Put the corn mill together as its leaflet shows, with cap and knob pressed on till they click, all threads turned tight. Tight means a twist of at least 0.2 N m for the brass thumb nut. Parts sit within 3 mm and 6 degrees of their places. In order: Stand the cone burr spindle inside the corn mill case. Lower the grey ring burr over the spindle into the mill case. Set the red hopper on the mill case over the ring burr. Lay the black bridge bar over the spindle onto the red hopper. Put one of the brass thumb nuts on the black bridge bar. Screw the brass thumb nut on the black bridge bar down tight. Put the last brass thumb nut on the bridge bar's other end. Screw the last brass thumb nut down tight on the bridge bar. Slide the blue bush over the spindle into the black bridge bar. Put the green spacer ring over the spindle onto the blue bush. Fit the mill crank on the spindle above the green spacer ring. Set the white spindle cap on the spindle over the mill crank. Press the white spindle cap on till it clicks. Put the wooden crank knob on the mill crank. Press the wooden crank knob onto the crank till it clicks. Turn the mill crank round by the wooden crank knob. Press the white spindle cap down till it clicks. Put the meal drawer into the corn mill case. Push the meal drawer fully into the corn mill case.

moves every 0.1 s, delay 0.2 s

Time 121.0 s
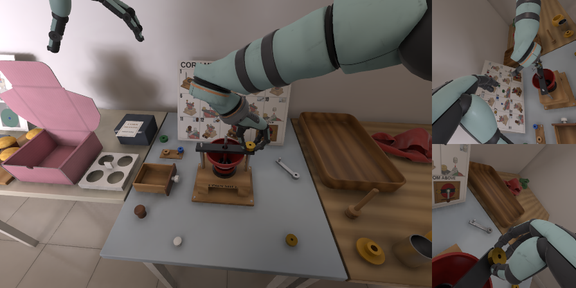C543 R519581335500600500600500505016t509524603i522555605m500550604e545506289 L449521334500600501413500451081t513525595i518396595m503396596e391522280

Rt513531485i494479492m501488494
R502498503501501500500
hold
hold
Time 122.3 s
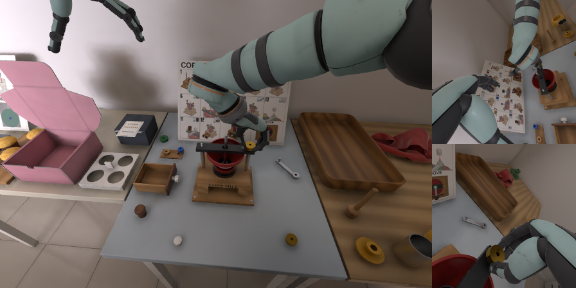C543 R519581335501600500600499500018t511524604i518557606m504551604e544506289 L449521334500600501413501451081t513525595i518396595m503396596e391522281

R501498503501463500500t501499500i499502500m500501500
R500498500501458500500t502497500i500504500m500503500
R500498499500457500500t503496500i502504500m501507500
R501498498500457500500i503502500m501508500
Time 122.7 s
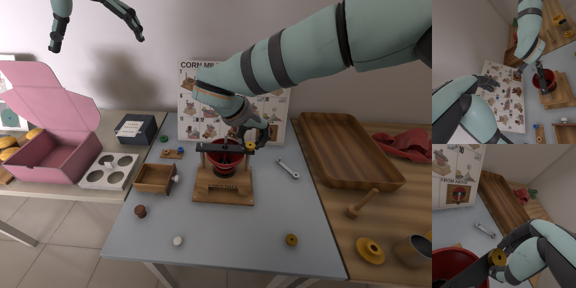C543 R519581336500600500591500541025t510520604i517559606m503555605e552501286 L449522334500600500413500451081t513525595i518396595m503396596e391522280

R501499498500460500500t501498500m502507499
R501499498500475501500m501502500
Rt500501500
hold
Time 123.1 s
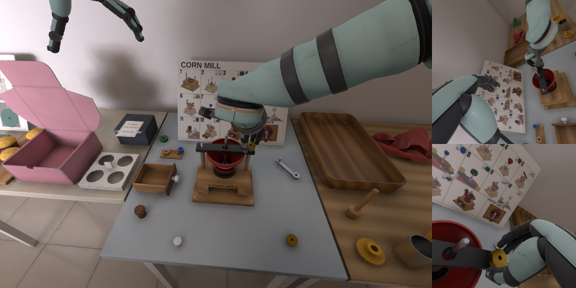C543 R519581336501600500551499586034t513516604i519562606m505563605e564499283 L449521334500600500413500451081t513525595i518396595m503396596e391522280

hold
Rt500502500i500495499m500498500
R501498499500500500500t500504500i500493499m500495500
hold
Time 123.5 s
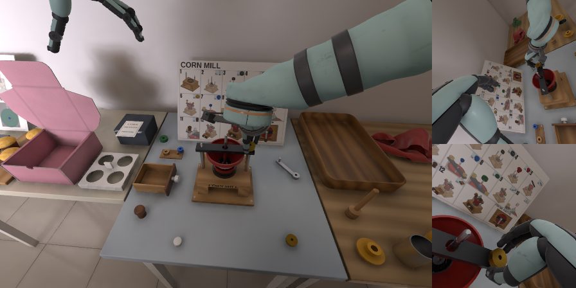C543 R519581336500600500549500587032t513517604i520562606m505562605e564499283 L449522334500600500413500451081t513525595i518396595m503396596e391522280

Rt500504500i500496500m500495500
Rt500499500i500501500m500495500
R501499498m500495500
Rt500505499i500497499m500498499
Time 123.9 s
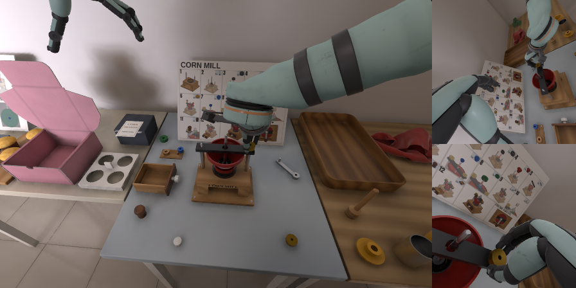C543 R519581336500600500549500587024t513519604i520557605m505556605e564499283 L449521334500600500413500451081t513525595i518396595m503396596e391522280

Rt501518496i499491498m500493497
Rt503529490i499485496m500487494
Rt502523492i499488497m500489495
R501498499t502523492i498487496m499488495
Rt502523492m499487495
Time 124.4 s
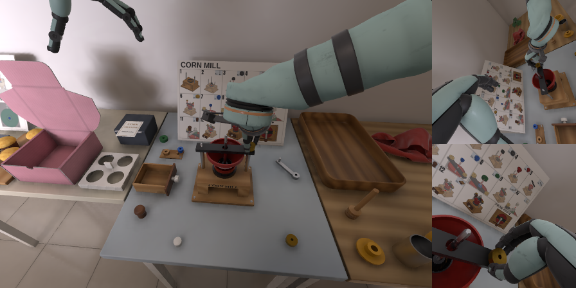C543 R519581336500600500549500587020t513523604i521555605m506555605e564499283 L449521334500600500413500451081t513525595i518396595m503396596e391522280

R501498499500501500500t502524491
R501498499500508500500t503525491i498487496
R501498499500515500500t503526490
R500498499500518500500i498486495m499487494
R500499499500518500500t506530487i497485494m499485493
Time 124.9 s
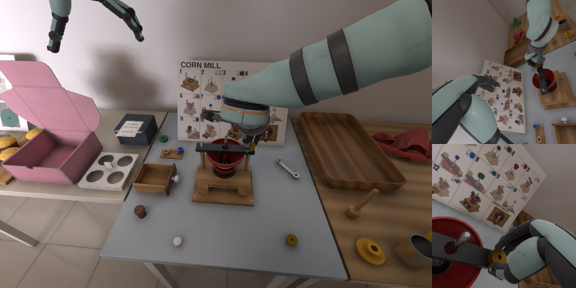C543 R519581336500600500559500581020t511522604i520554605m505555605e561499284 L449521334500600500413500451081t513525595i518396595m503396596e391522280

R501499499500518500500t508532486i497484494m499483492
R502498498500517500500
R502498498500511500500t512532486
hold
